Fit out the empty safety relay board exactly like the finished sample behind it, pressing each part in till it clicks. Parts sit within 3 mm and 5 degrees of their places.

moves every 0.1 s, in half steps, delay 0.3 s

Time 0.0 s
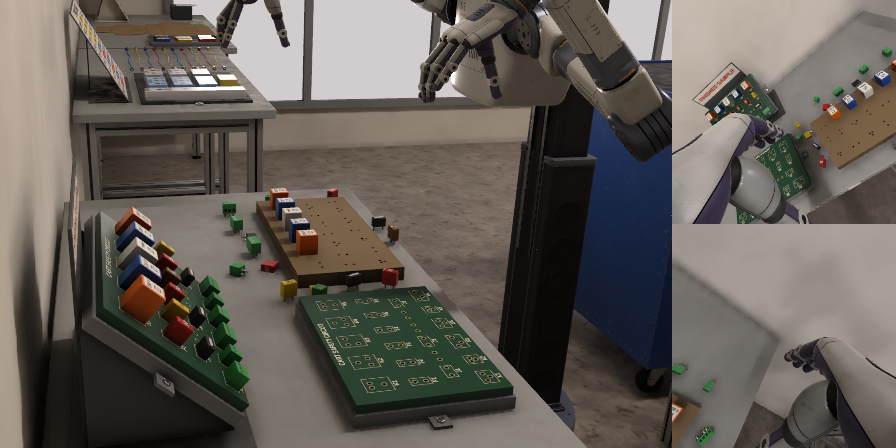C520 R462555654500600500403500475096t515488623i521606624m504606625r487607622l472604602e498511744 L549559568500600500597500525096t515512623i521394624m504394625r487393622l472396602e627572578

hold
Lm500502500
Li498500500m500519499r500511501l500502501
Li496500500m500544485r500542494l502524507
Li495500500m502555462r502563467l506554496
Lm502541456r503551448l507561468
Li498500500m502517469r502523457l505538455
Ll501511465
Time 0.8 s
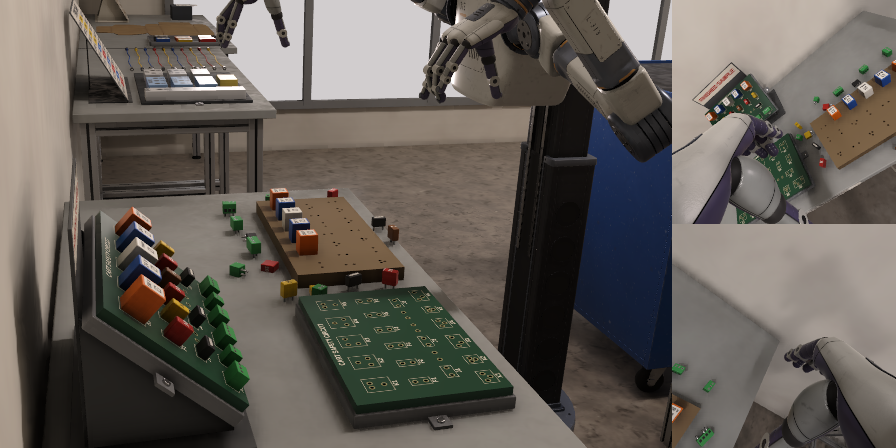C520 R462555654500600500403500475096t515488623i521606624m504606625r487607622l472604602e498511744 L549559568500600500597500525086t515512623i518395624m504428617r487423620l473411608e627572578

Lm500501494l500500486
Lm500500496r500500498l501500497
Lm500500497r500500498l501500498 B500502495
Lr500500498 B500506483
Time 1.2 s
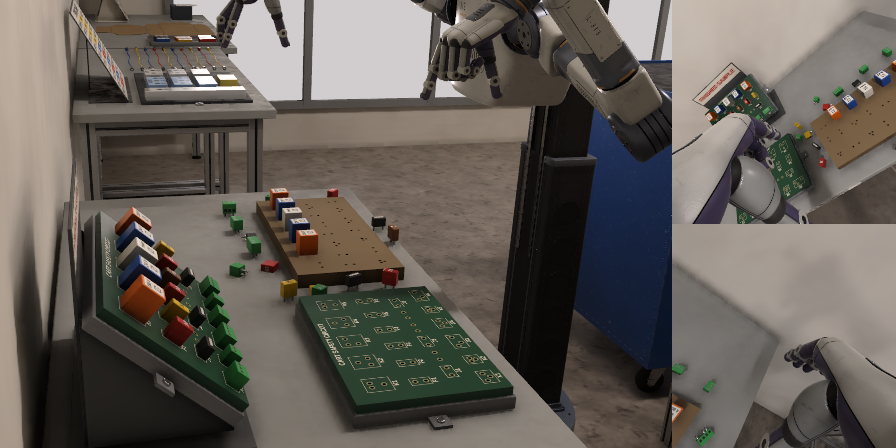C520 R462555654500600500403500475096t515488623i521606624m504606625r487607622l472604602e498511744 L549559568500600500597500525072t515512623i516395624m506456578r490460571l478462564e627572578

Lr500500498l500500498 B500513467
Lr500500498 B499519452
Ll500500499 B498523440
Lr500499499l500499499 B497525433
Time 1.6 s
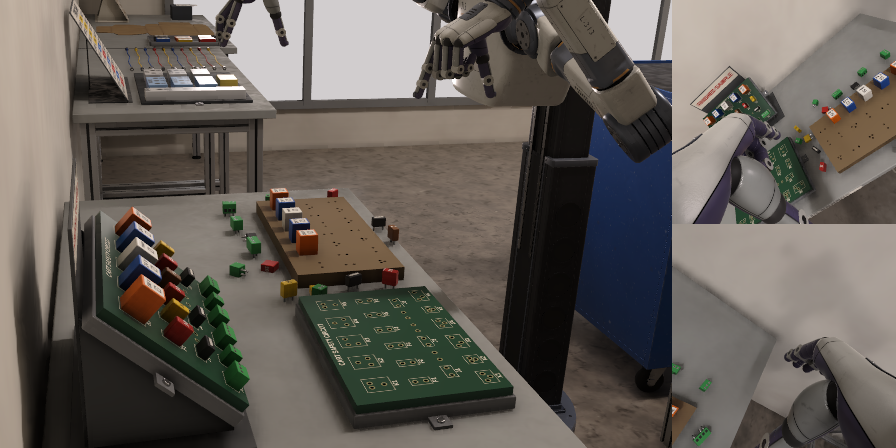C520 R461555658500600500402500478096t515488623i521606624m504606625r487607622l472604602e499511745 L545559568500600500598500522072t515512623i515394624m506456575r490461569l479462561e624572577

Lr500499499 B496527430
B495526431
B494524436
B494520446
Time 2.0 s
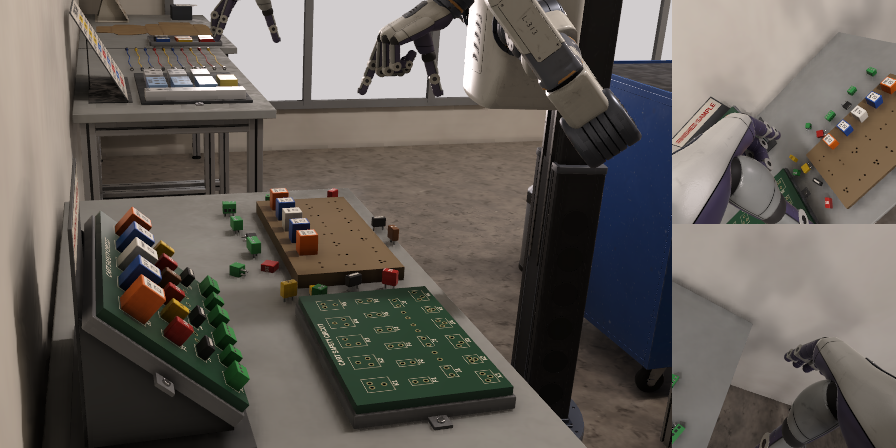C520 R456555675500600500400500496096t515488623i521606624m504606625r487607622l472604602e508511753 L523559571500600500600500504072t515512623i515394624m506456575r490460567l479461560e604572566

B495514460
B496508475
hold
hold
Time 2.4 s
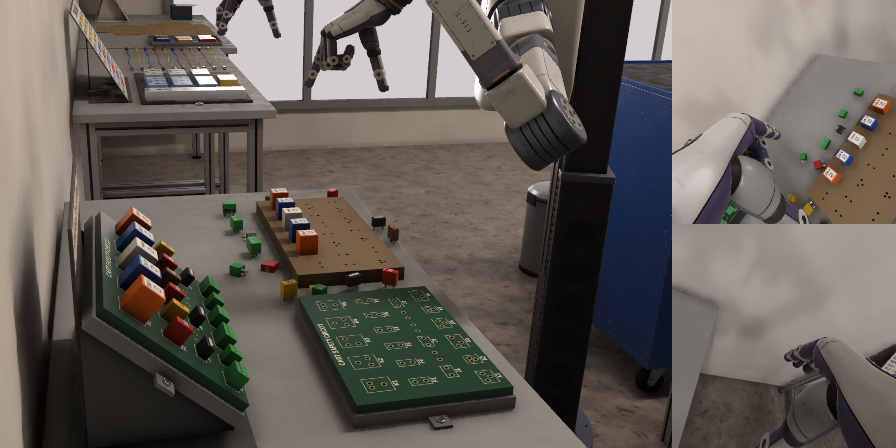C520 R456555692500600500401500514096t515488623i521606624m504606625r487607622l472604602e522511761 L503559579500600500599500486072t515512623i515394624m506456575r490460566l479461560e581571559

hold
hold
hold
hold
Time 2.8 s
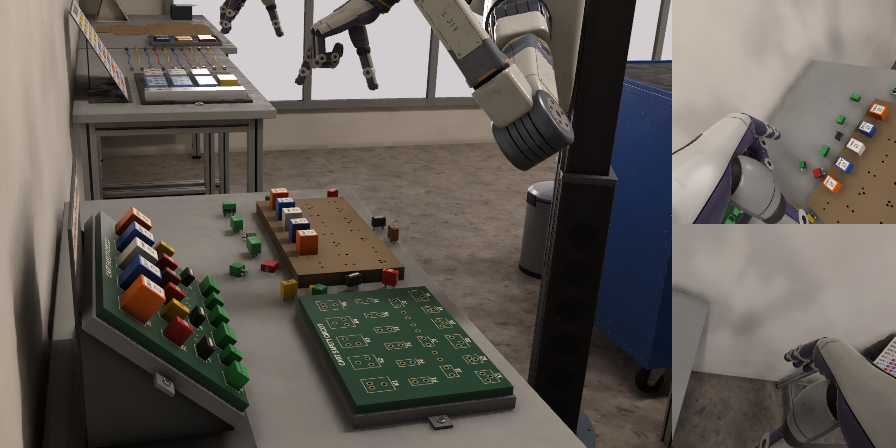C520 R456555696500600500401500517096t515488623i521606624m504606625r487607622l472604602e526511762 L501559581500600500599500483072t515512623i515394624m506456575r490460566l479461560e576572559

R503500510 L496496500500498500500t500492502i500507502
R505500522 L488498501500494500500t500488501i500511501
R504500534 L474528505500488500500t500489501i500512501
R505500540 L461566509500482500500t500489500i500512500
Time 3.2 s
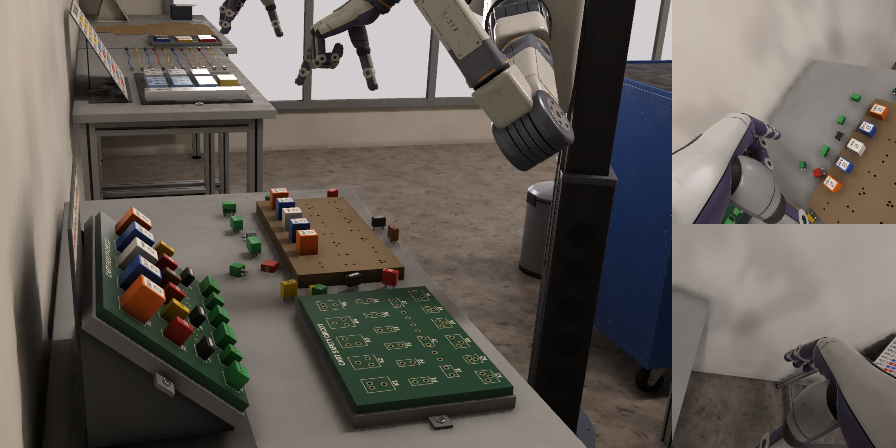C520 R456555696500600500401500517096t515488623i521606624m504606625r487607622l472604602e526511762 L501559581500600500599500483072t515512623i515395624m506456575r490460566l479461560e576572559

R507500541 L449598510500476500500t500489500i500512500
R507500543 L443608509500474500500t500488500i500512500
R508500547 L441612509500472500500t500489500i500512500
R508500551 L441614509500470500500t500490500i500512500e504500500
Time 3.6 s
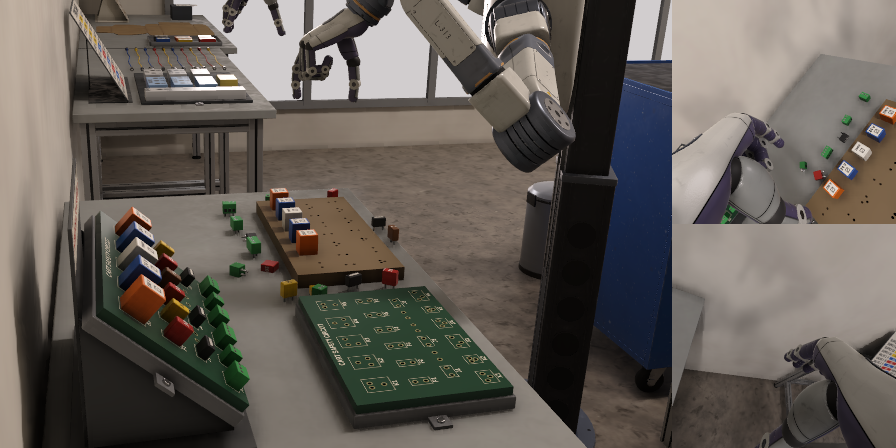C520 R457555702500600500401500517096t515488623i521606624m504606625r487607622l472604602e527511768 L495567582500600500600500492049t515497625i516411625m506456575r490460566l479461560e576572559

R508500553 L441612511498470502500t500491500i500512500e496490497
R508500553 L441614511498472502500t500491500i500505500e485484496
R508500553 L441612511500474502500t500499500e473478495
R508500551 L443608509500474502500t501491498i501512497m500500498r500500499l500500499
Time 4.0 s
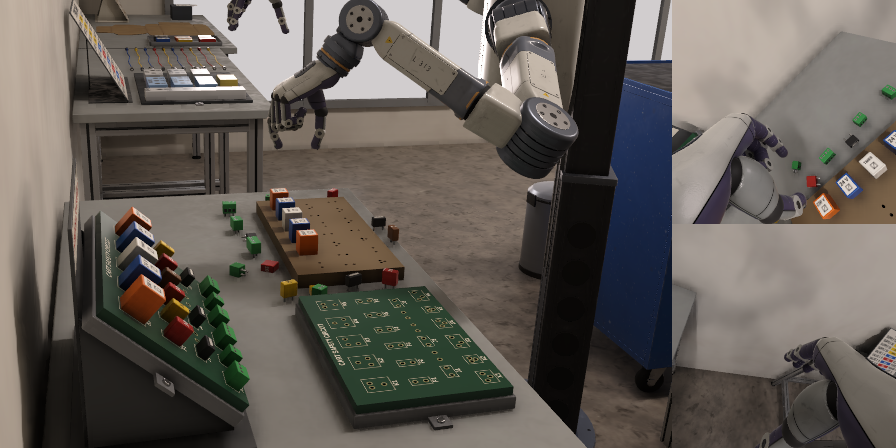C520 R459555711500600500401500517096t515488623i521606624m504606625r487607622l472604602e529511776 L484588584501600500599499511027t515484625i516426626m506456575r490460566l479461560e578575559

R508500549 L450598506500476502500t500496500i499502500m500500499l501500500
R508500547 L460586505498480502500t501487497i501511497m500500499r500500499l500500499
R507500543 L472570505500486502500t502474492i503522492m500500497r500500497l500500497
R507500539 L482558504t499502501i499496501m500500501r500500501l500500501
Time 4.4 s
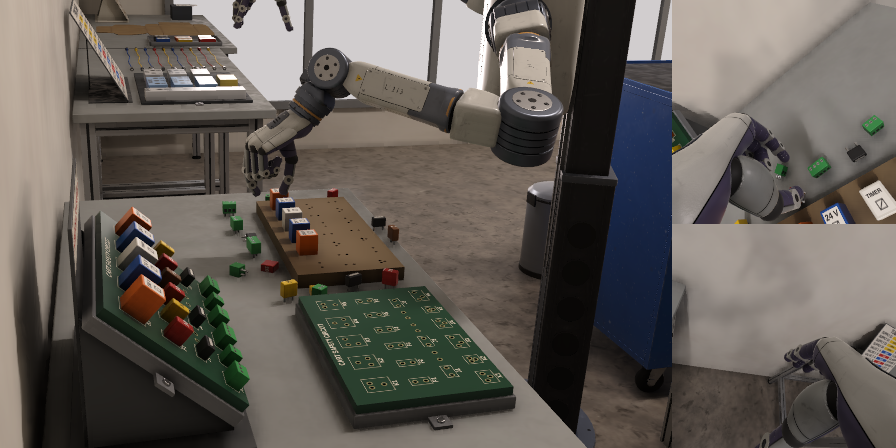C520 R461555721500600500401500517096t515488623i521606624m504606625r487607622l472604602e533511785 L473609586501600500596499528014t516476624i516436624m506456573r490460566l478461559e573570558

R506500535 L492542501r500500501l500500501
R506500530 L498530500
R504500518 L500516500
hold
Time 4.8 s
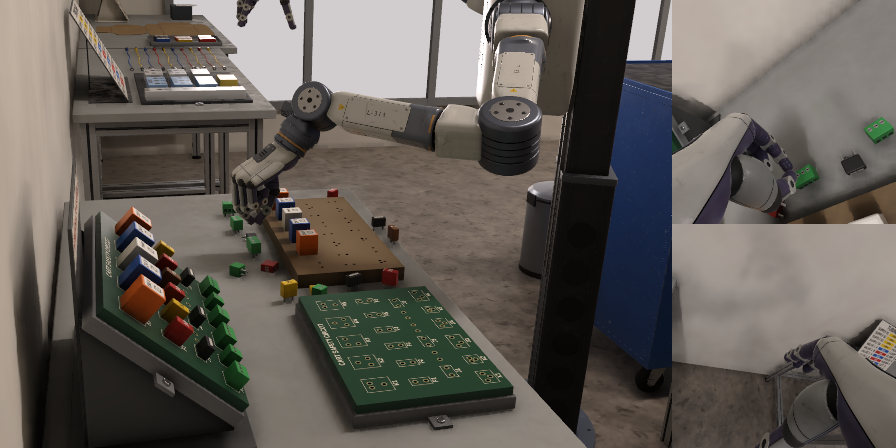C520 R462555730500600500401500517096t515488623i521606624m504606625r487607622l472604602e537512792 L468622587500600500594500535000t516464622i516442623m506456573r490460565l479461559e568575561

hold
hold
hold
L500508500498500500500
L500518500
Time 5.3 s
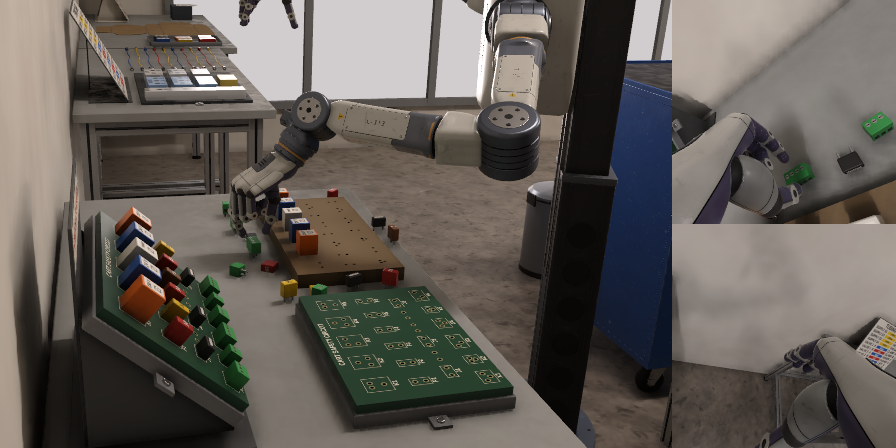C520 R463555733500600500401500517096t515488623i521606624m504606625r487607622l472604602e538513795 L468625587500600500594500535015t515474625i515432625m506456574r490460566l478461559e568577562

L500524502
L500524500
L500520500
L502514500
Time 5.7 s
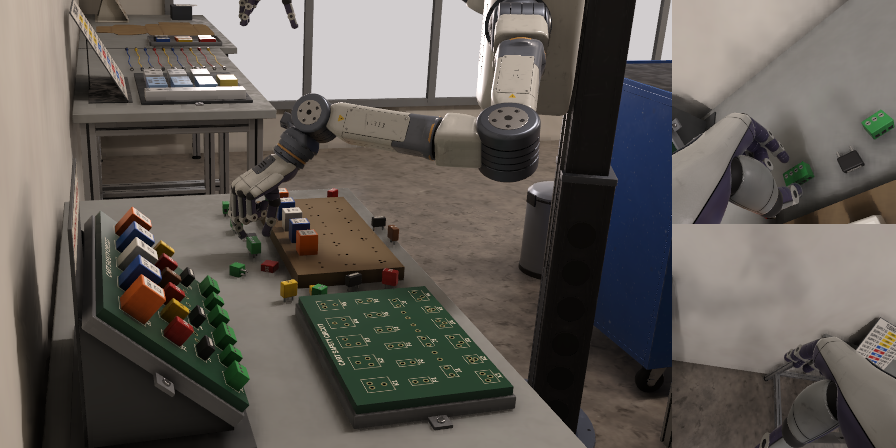C520 R463555733500600500401500517096t515488623i521606624m504606625r487607622l472604602e538513795 L468627586500600499594500535015t515475625i515432625m506456574r490460566l478461559e568578562

hold
L500502500
hold
hold
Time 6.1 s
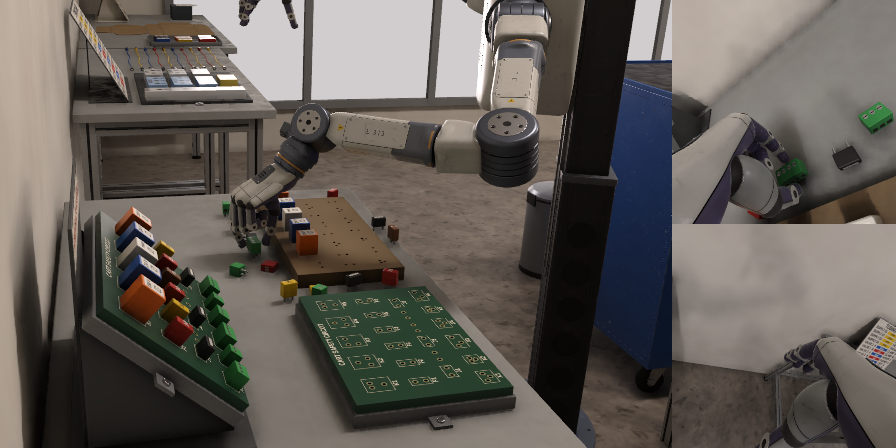C520 R463555733500600500401500517096t515488623i521606624m504606625r487607622l472604602e538513795 L468631586500600499594500535015t515475625i515432625m506456574r490460566l478461559e568580563

hold
Lt500493500i500505500
hold
Lt500493500i500506500
Lt500494500i500506500
Lt500499500i500502500
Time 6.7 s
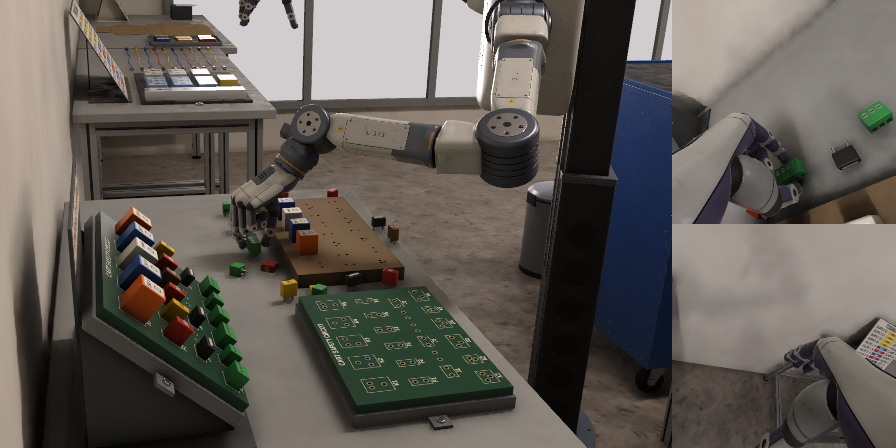C520 R463555733500600500401500517096t515488623i521606624m504606625r487607622l472604602e538513795 L468631586500600499594500535013t515473625i515433626m506456574r490460566l478461559e568580563

Lt501494498i501506498m500500499
Lt501488496i502511496m500500497r500500497l501500498
Lt502484494i503514495
L500496500m500500497r500500497l501499497
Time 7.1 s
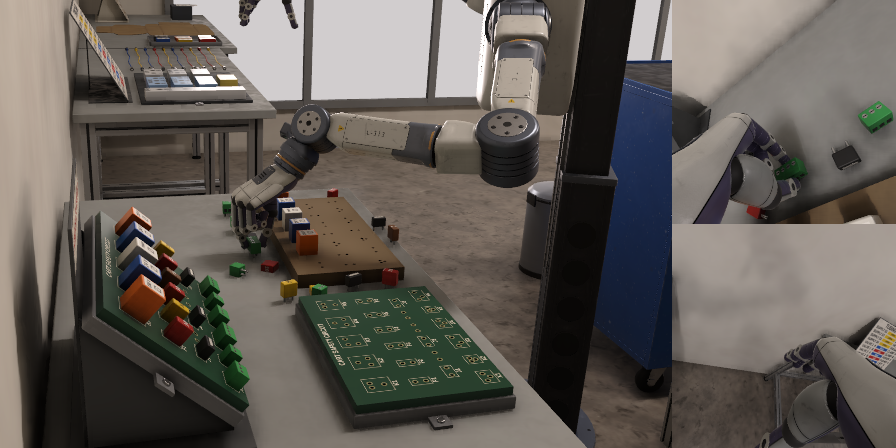C520 R463555733500600500401500517096t515488623i521606624m504606625r487607622l472604602e538513795 L468631586500600499594500535006t515468625i515438626m506456574r490460566l478461559e568580563

L500488500t501485495i502515495m500500497r500500497
L502476500m500500497l501500498
L504462498m500500497r500500497l500500498
L514448484
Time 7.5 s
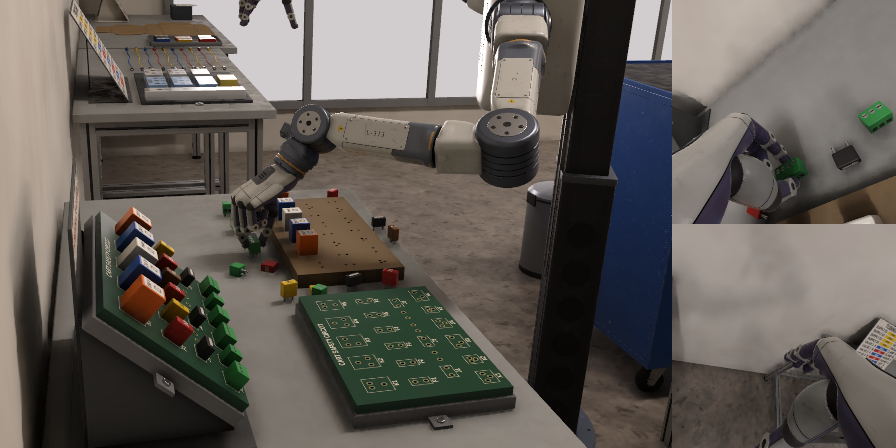C520 R463555733500600500401500517096t515488623i521606624m504606625r487607622l472604602e538513795 L468631586500600499594500535004t515466624i517439626m506456571r490460563l479460557e568580563

L530436464t502485495m500500497r500499497l500500498
L544440448500502500500e556468479
L559454434500504500500m500500497r500499498l500499498e577524501
L569474421e589558515
